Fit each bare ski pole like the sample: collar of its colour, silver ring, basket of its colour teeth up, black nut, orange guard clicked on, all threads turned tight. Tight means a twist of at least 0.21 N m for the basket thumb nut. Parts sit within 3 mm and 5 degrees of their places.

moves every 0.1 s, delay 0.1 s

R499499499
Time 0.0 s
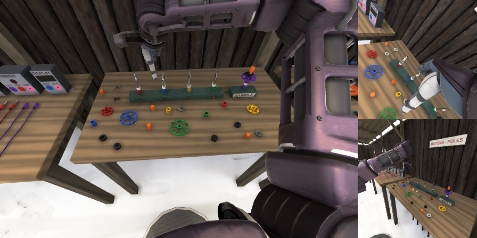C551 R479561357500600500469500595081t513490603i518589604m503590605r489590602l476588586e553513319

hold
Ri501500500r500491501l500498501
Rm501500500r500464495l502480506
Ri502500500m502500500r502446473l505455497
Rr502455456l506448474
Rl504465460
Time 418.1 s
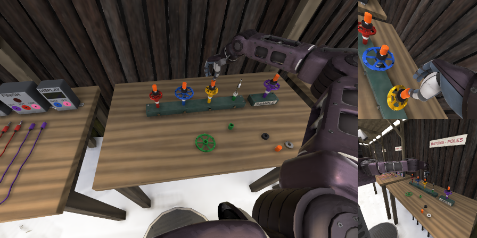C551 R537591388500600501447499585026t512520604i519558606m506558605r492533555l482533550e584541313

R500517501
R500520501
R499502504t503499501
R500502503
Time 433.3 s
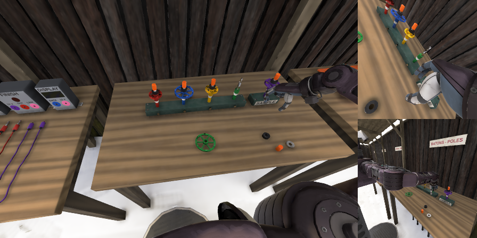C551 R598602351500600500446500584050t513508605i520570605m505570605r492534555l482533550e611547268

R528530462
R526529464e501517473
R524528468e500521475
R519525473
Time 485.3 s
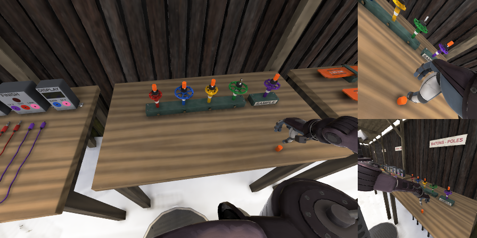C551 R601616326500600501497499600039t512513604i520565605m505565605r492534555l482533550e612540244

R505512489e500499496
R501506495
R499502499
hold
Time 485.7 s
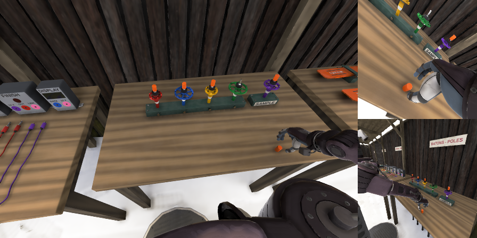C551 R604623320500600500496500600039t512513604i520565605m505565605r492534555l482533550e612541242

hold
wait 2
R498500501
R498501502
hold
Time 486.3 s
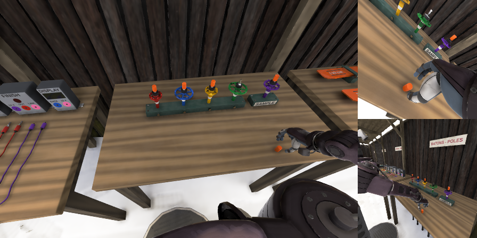C551 R604623320500600500496500600039t512513604i520565605m505565605r492534555l482533550e612541242

R498500502
R498499501
hold
R499503500t501505501i500496501m501495500
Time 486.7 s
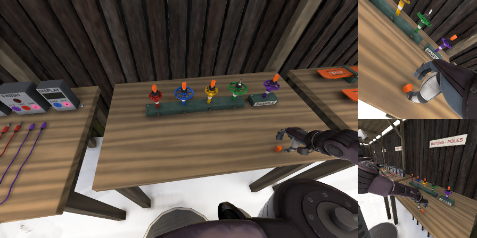C551 R604623321500600500496500600039t512513604i520565605m505565605r492534555l482533550e612542243

R499511500
R499516500i500495500m500495500e500513503
R499516500t500505500i499493500m500495500
R498513500t500505500i500493500m500495500
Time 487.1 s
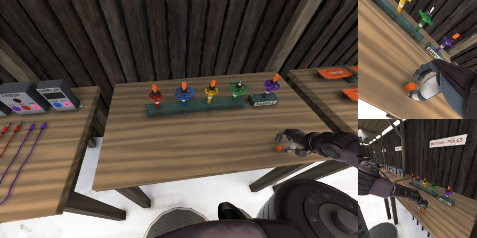C551 R604626320500600500496500600031t513518605i520561606m506561605r492534555l482533550e612543244

Rt500505500i500494500m500495500
Rt500505500i500493500m500494500
Rt500505500i500493500m500495500
Rt500506500i500493500m500494500
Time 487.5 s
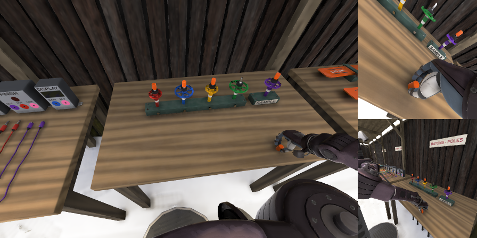C551 R604628320500600500496500600019t513523605i520553606m505555605r492534555l482533550e612545244

Rt500506500i500493500m500494500
Rt500503499i500496499m500499499
Rt501508497i499496498m500497498r500500499
Rt501513495i498495497m499495497r500500497l500500498
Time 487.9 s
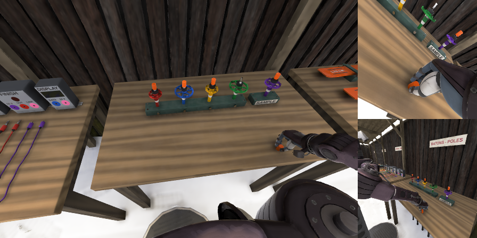C551 R604628320500600500496500600011t513525606i521547607m506551606r492534555l482533550e612544244

Rt502516495i498494497m499493497l501500498
Rt501514496
Rm500492497r500500498l501501498
Rr500500498
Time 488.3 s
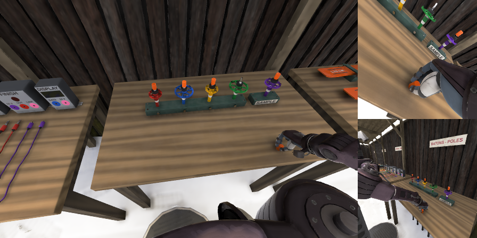C551 R604628320500600500496500600008t513528604i520546605m505551605r492534553l482533548e612545244

R498497502r500500498l500500498
R496490506
R492482513m500492496r500500498l500500498
R487476522
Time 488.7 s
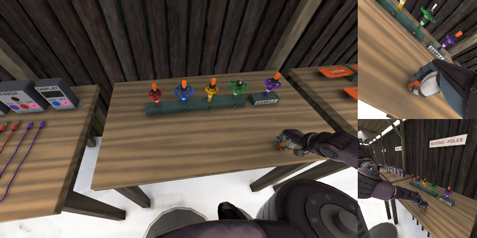C551 R603626321500600500496500600008t513528604i520546605m505551606r492534551l482533546e612544244

R483472530
R480470536t500513496r500501498l500501498
R479469540
R479470540
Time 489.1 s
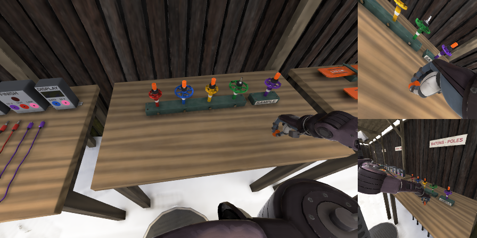C551 R597615333500600500496500600008t513528604i520546605m505551605r492534549l482534544e613542251

R478470541
R478471541501500499500
R477472541r500501499
R477473541
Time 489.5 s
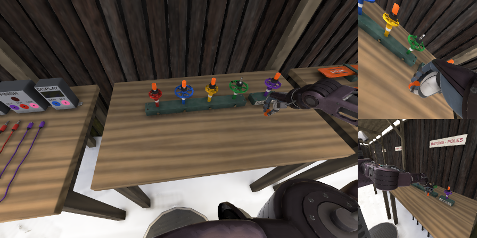C551 R589603350500600500496500600008t512528604i520546605m505551605r492534548l482535543e612544265

R477473542
R477474543
R477476542e481502542
R478479539e480498539
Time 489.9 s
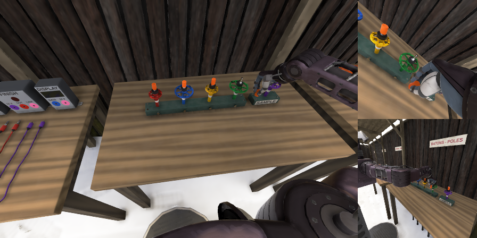C551 R580592367500600500496500600008t512528604i520546605m505551605r492535547l482535543e607547281

R481483535
R483488530
R486493524
R491499516
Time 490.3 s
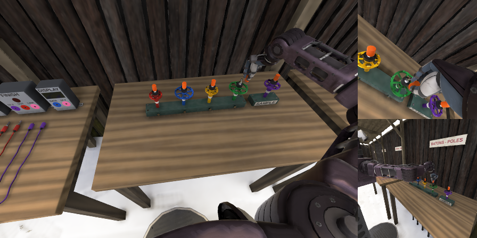C551 R573587382500600500496500600008t512528604i520546605m505551605r492535547l482535543e599548297

R495503509
hold
hold
R499500499
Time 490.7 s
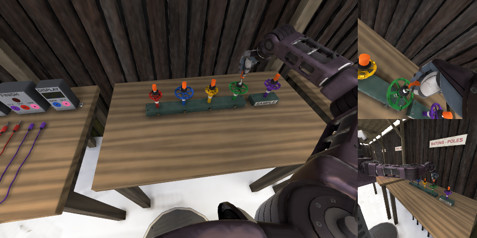C551 R571587387500600500496500600008t512528604i520546605m505551605r492535547l482535543e595549301

hold
R499500499i499496499r499501500
R500502498
R501503497
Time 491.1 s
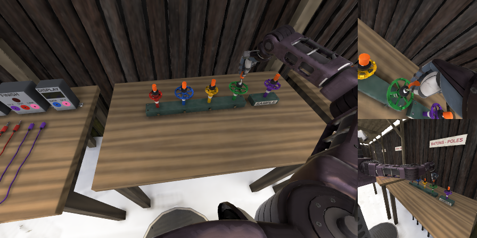C551 R570587387501600500496500600008t512528604i520546605m505551605r491536547l482535543e595549301

R501505497
R500505498
R499505499
R499505499
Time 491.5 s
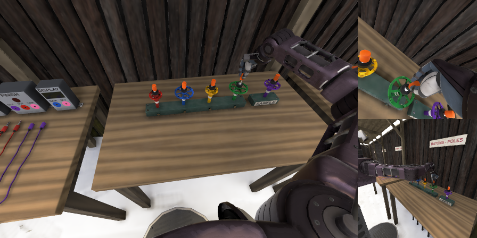C551 R571590387501600500496500600008t512528604i520546605m505551605r491536547l482535543e596549300

R499505499
R499505499
R499506499
R499506499
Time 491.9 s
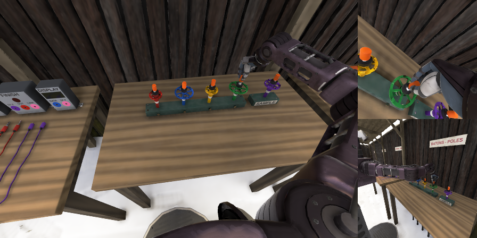C551 R571592387501600500496500600008t512528604i520546605m505551605r491536547l482535543e596550300

R499505499
R499505499
R499505499
hold
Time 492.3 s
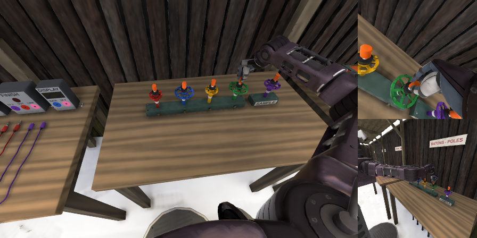C551 R571594387501600501496499600008t512528604i520546605m505551605r491536547l482535543e596550301

R499499500
hold
hold
hold
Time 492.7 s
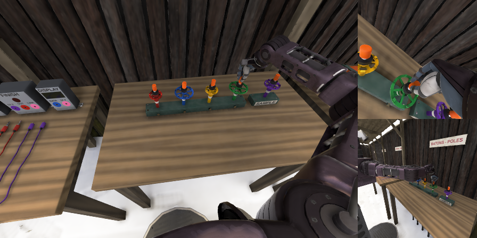C551 R571594387501600500496500600008t512528604i520546605m505551605r491536547l482535543e596550300

hold
hold
Rt501507498i499498499m500495498
Rt500501500i500499500m500499500
R499498499t500498500i500502500m500502500
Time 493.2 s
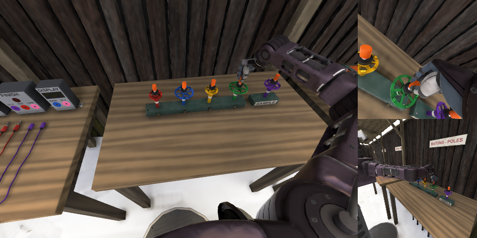C551 R571594387501600500496500600008t512528604i520546605m505551605r491536547l482535543e596550300

R499496499t500496500i500504500m500504500
R499495499t500492500i501513500m500509500r500500501l500500501
R499494499i500514500m500509500r500498503l500499503
R499493499t500496500i500509500m500503500r500499503
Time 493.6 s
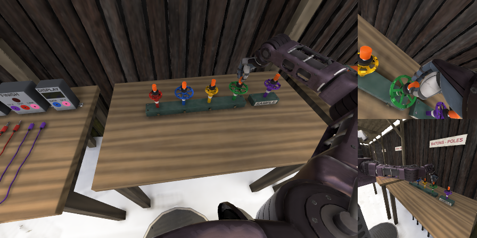C551 R571593387501600500496500600017t512524605i520550605m505556605r491536547l482535543e596550300

R499493500r500498505l501499504
R499493500i500499500
R499494501r500500503l500500502
R499495502r500500502l500500501
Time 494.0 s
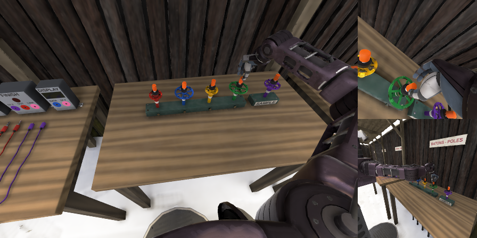C551 R571590387501600500496500600027t512520605i520559605m505559605r491534553l482533548e596550301

R499497504l500500501
R500498505r500500502l501500501
R500499505
R500499505l500500501
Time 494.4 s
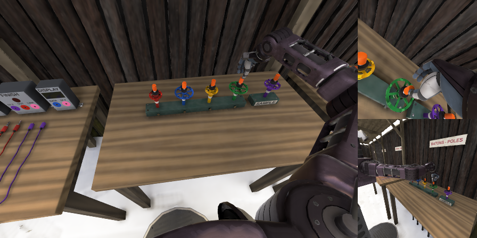C551 R571589389500600500496500600026t512520605i520558605m505559605r491534555l482533549e594549302

R499499505
R499500505
R499501505
R499502504
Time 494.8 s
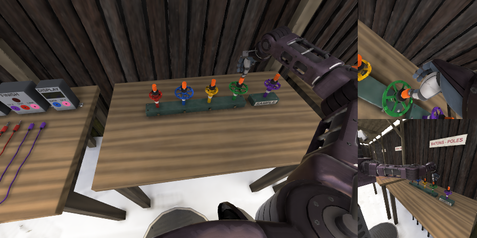C551 R571589392501600500496500600026t512520605i520558605m505559605r491534555l481533550e593550304

R499503502
R499504500
R500506499
R500509499
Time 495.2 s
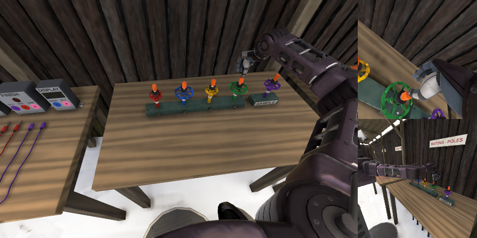C551 R571590393500600501496499600026t512520605i520558605m505559605r491534555l481533550e592550305

R500511500
R500513500
R501515501t501500500
R501517501
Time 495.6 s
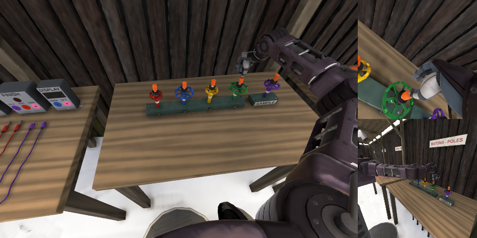C551 R571590393500600501496499600025t512521604i520558605m505559605r491534555l481533550e592551306

R501520501t501499501
R500521502t501498502
R500502504t502497502
R500502504
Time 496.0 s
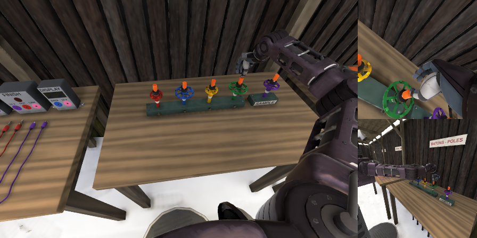C551 R571591394500600500496500600023t512523603i520558605m505559605r491534555l481533550e592551308

R500503504501500500500t502496502
hold
hold
R499504499t501500500
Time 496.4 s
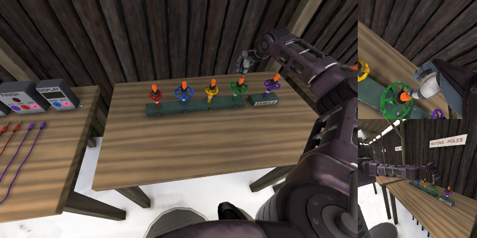C551 R571590393500600500496500600027t513519605i520558605m505559605r491534555l481533550e591550306

R499504499t501490500i500509500m500509500
Rt501485499i500512500m500512500
R500500498t501483499
R500492495t501482499
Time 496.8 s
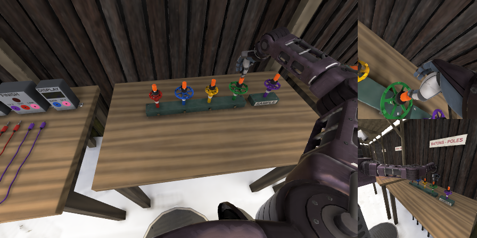C551 R571590393500600500496500600035t513518605i520565606m505565605r491534555l481533550e591550305

R500480490
R501468482t499501500
R502462475t499506501
R502460470
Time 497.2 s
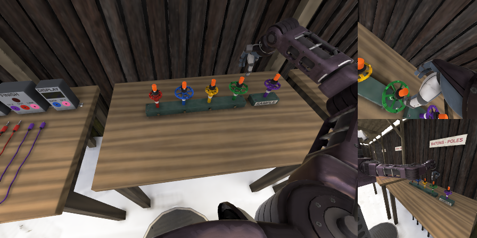C551 R572581388500600501496499600055t513503604i520570605m505571605r491534555l481533550e594548302

R502463469
R502469472t500502500
R502476477
R501482483
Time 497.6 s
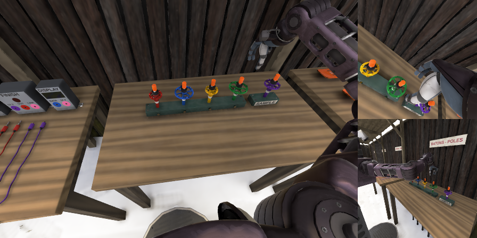C551 R572569378500600501496499600051t513507605i520570605m505571605r491534555l481533550e600545295

R500488489
R499494494
hold
hold
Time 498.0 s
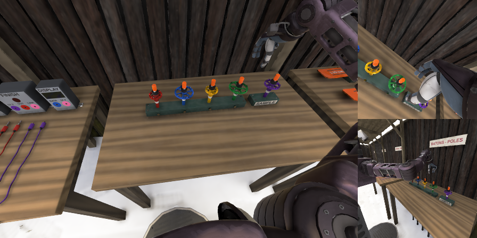C551 R573563373500600501496499600050t513508605i520570605m505571605r491534555l481533550e601544293

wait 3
R499499498
hold
hold
R499500499
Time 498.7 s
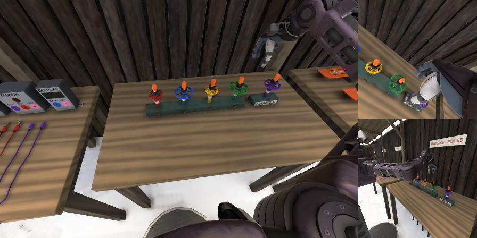C551 R573563372500600500496500600050t513508605i520570605m505571605r491534555l481533550e601544293

hold
hold
hold
hold
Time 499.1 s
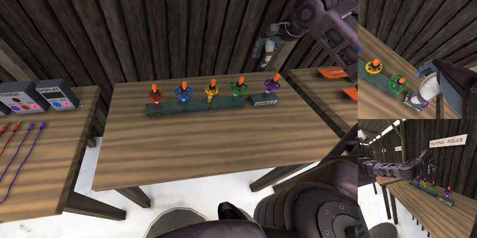C551 R573563372500600500496500600050t513508605i520570605m505571605r491534555l481533550e601544292

hold
hold
hold
hold
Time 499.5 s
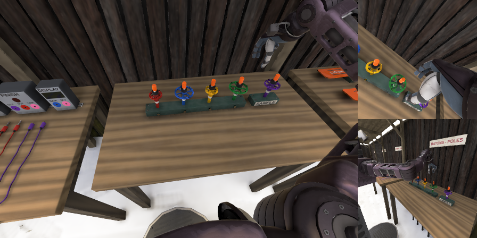C551 R573563372500600500496500600050t513508605i520570605m505571605r491534555l481533550e601544292

done
